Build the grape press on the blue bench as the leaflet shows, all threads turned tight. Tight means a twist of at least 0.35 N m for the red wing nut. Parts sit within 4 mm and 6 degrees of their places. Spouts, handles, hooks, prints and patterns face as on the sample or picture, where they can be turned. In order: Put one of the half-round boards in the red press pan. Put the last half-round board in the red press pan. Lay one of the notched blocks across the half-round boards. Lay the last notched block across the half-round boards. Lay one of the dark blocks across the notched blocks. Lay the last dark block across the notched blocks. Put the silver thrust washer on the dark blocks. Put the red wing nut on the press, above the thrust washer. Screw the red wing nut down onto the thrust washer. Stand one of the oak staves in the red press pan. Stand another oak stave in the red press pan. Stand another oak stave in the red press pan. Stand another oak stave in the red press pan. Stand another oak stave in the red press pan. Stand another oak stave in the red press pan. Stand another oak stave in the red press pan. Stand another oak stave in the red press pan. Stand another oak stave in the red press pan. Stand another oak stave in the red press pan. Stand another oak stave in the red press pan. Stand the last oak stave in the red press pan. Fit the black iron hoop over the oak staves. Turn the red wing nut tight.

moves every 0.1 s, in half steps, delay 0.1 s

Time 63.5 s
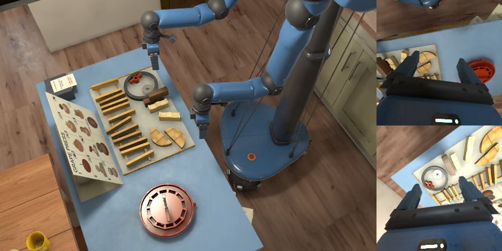C559 R459827531500600500507500400094e528786566 L508841453500600500507500400094e578808481

hold
R505508507
R511520517
R518532528
R521536534
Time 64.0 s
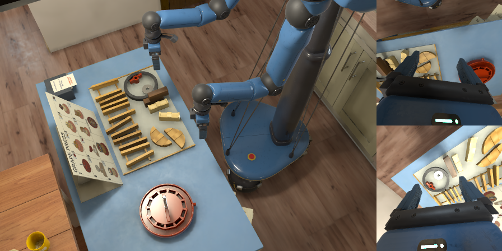C559 R461830533500600500507500400094e530788567 L508842452500600500507500400094e578808481

R526542537
R532544540
R538546545
R543548549
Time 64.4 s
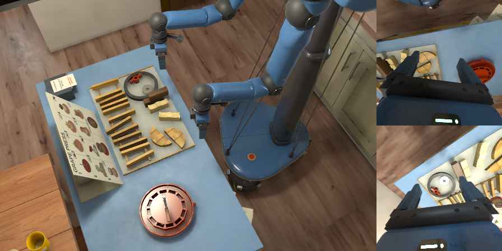C559 R467839541500600500507500400094e537794573 L508841453500600500507500400094e578808481

R547550550
R551550551
R556548555
R562546554
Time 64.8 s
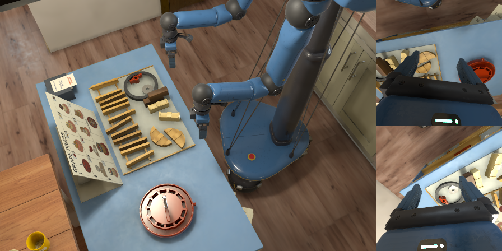C559 R477850553500600500507500400094e550802580 L508841453500600500507500400094e578808481

R564542554
R570540554
R574536552
R577532551
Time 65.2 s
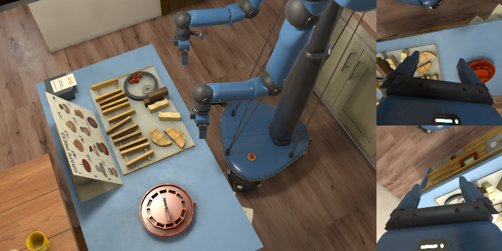C559 R492860565500600500507500400094e566807588 L508841453500600500507500400094e578808481

R578526550
R579522546
R580516541
R582512540
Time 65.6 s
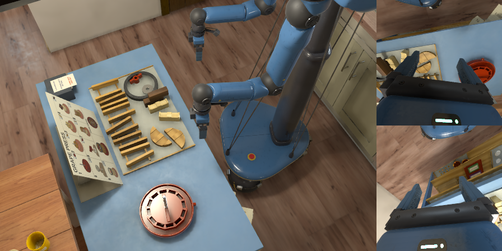C559 R509865575500600500507500400094e585808594 L508841453500600500507500400094e578808481

R581508537
R581504534
R576498530
R573494528
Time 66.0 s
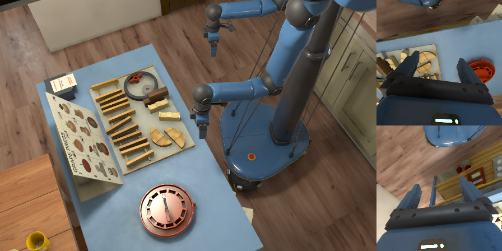C559 R527866583500600500507500400094e604805597 L508841453500600500507500400094e578808481

R569492524
R567490520
R561488517
R555486515
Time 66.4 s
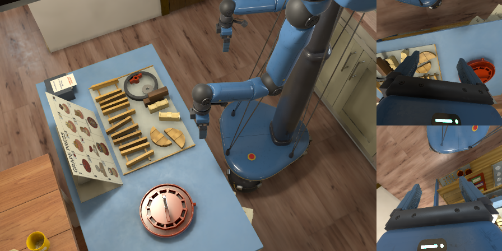C559 R542864588500600500507500400094e620799598 L508841453500600500507500400094e578808481

R552484512
R546484510
R538486508
R533488507
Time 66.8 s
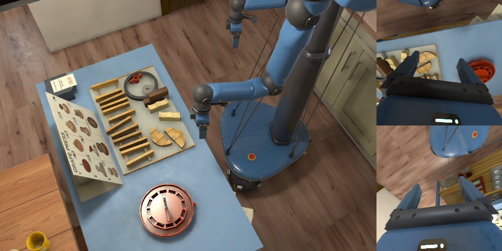C559 R553861590500600500507500400094e631793597 L508841453500600500507500400094e578808481

R523490504
hold
hold
hold
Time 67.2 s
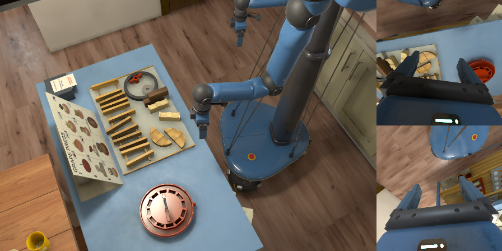C559 R557859591500600500507500400094e636790597 L508841453500600500507500400094e578808481

B503499498
B509497493
B518494487
B527492481
B533490477
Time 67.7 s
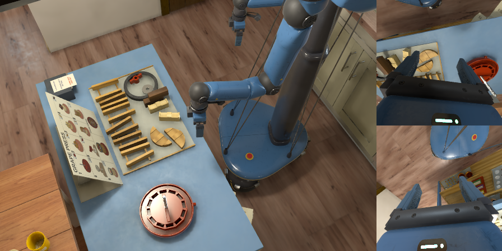C559 R555859593499600500505500400094e633790597 L503841455500600500505500400094e573808483

B536488474
B537488474
R502500501 B535489475
B530490478
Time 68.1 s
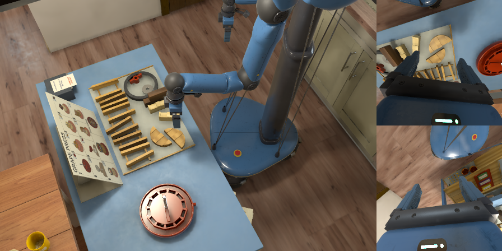C559 R542860601500600500497500400094e622790599 L480842468500600500498500400094e553808489

B523492482
B516495488
B507498494
hold
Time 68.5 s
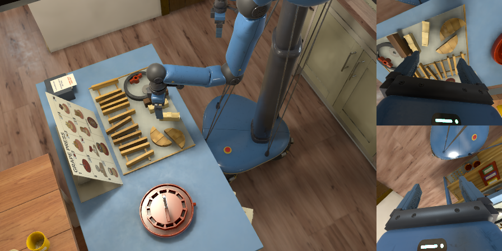C559 R534860607500600500492500400094e614790601 L465842478500600500492500400094e539808495

hold
hold
hold
hold
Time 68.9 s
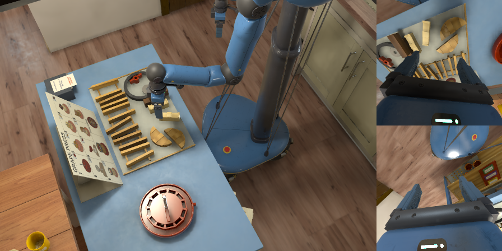C559 R535859607500600500492500400094e614790601 L466841477500600500492500400094e539808495

hold
hold
hold
hold
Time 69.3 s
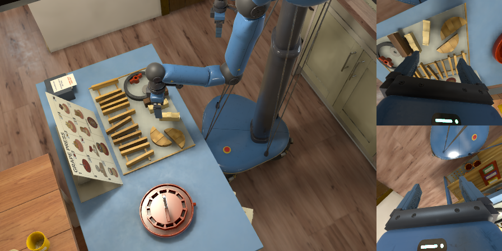C559 R535860607500600500492500400094e614790601 L465842478500600500492500400094e539808495

L501500496500494500500
L496502492500484500500
L490504481500466500500
L483508470500448500500
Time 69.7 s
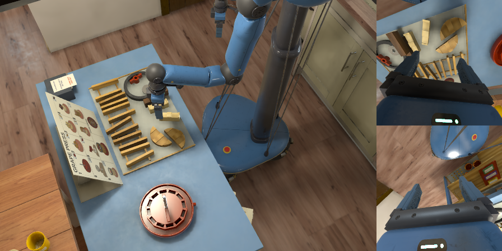C559 R535859607500600500492500400094e614790601 L465842477500600500498500400094e538808495

L479512459500432500500
L479516454500424500460
L482520459500430500460
L486522470500442500460
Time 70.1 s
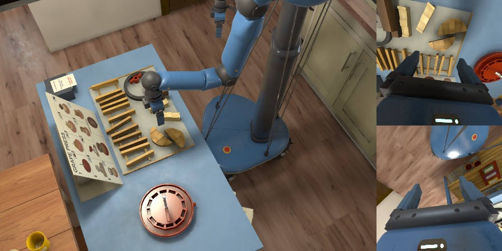C559 R535859607500600500492500400094e614790601 L461844469500600500544500410094e534807492

L491522482499462502460
L496518492499480502464
L500510497500492500500
L500506500500498500500
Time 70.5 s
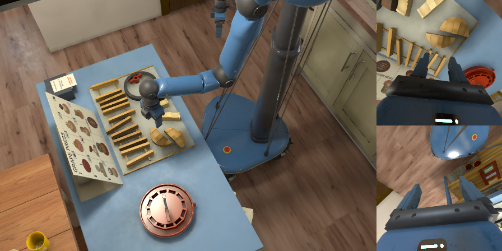C559 R535859607500600500492500400094e614790601 L458849464500600500570500428041e532806491

hold
hold
hold
R500504500 L500502500
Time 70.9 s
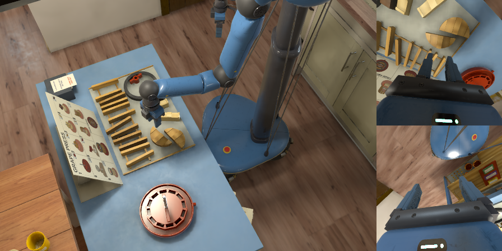C559 R535859607500600500492500400094e614790601 L458850464500600500570500429034e532806491

R500514500e500514500 L500514500e500514500
R500528500e500530500 L500528500e500530500
R500540500e500540500 L500540500e500540500
R500550500e498542499 L500550500e502542501
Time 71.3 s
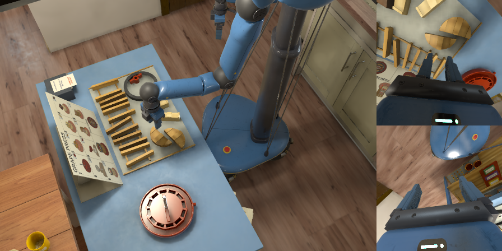C559 R535864607500600500492500400094e614793601 L458855464500600500570500429034e532809491

R500550500e498542499 L500550500e502542501
R500542500e500542500 L500542500e502542501
R500536500e500540500 L500538500e500542500
R500540500e500540500 L500540500e500542500
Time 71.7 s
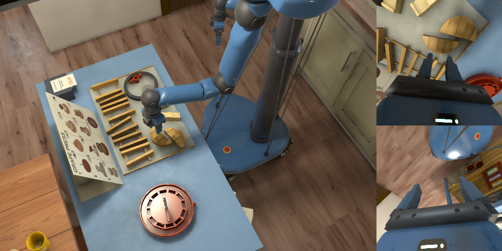C559 R535874607500600500492500400094e614802601 L458865464500600500570500429034e532819491

R500542500e500540500 L500540500e500540500
R500538500e500540500 L500538500e500540500
R500538500e500540500 L500538500e500540500
R500536500e500540500 L500536500e500540500
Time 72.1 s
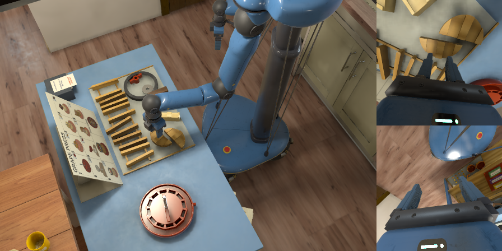C559 R535883607500600500492500400094e613811601 L458874464500600500570500429034e532827491

R500526500e503538500 L500526500e498540499
hold
hold
hold
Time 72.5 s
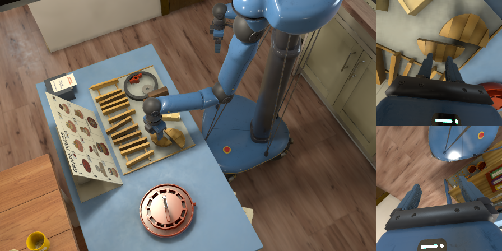C559 R535888607500600500492500400094e614819601 L458878464500600500570500429034e532835491

hold
hold
L502510501
L502522501
L500530500
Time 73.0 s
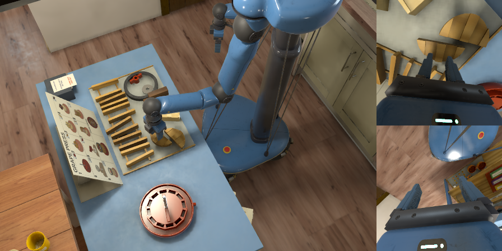C559 R535888607500600500492500400094e614818601 L458879464500600500570500429034e532835491

L501532498500500500466
L501524498
L500514500
L500506500
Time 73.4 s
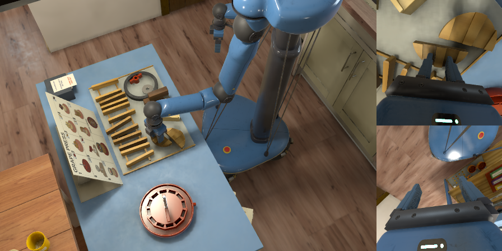C559 R535888607500600500492500400094e614818601 L459885464500600500570500429034e533835491

hold
L502502501
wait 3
L500496500
L500486500
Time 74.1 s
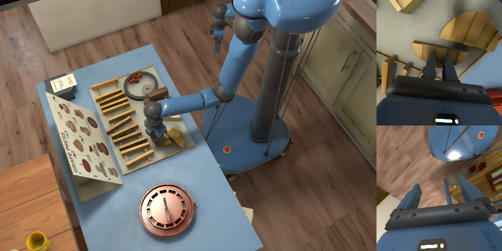C559 R535888607500600500492500400094e614818601 L458886464500600500570500429021e533835491

L498462493
L497440482499500502500
L491426448496508507500
L484422411493516512500
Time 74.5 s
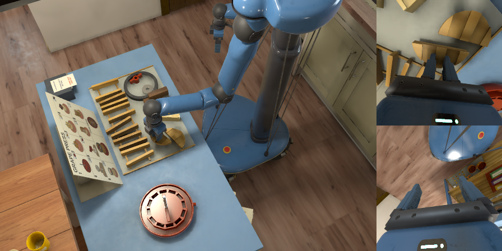C559 R535888607500600500492500400094e614818601 L458878462499600500570500429021e532835491

L480436387488520514500
R501500498 L479454375486522514500
L483468371485524511500
L486474368484524507500
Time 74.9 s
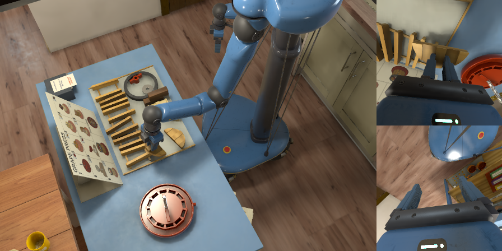C559 R535888607500600500492500400094e614818601 L454865439489599494559501420021e525832483

L487482369487524500500
L490488369492524494500
L496498368499526489500
L502506374504526485500
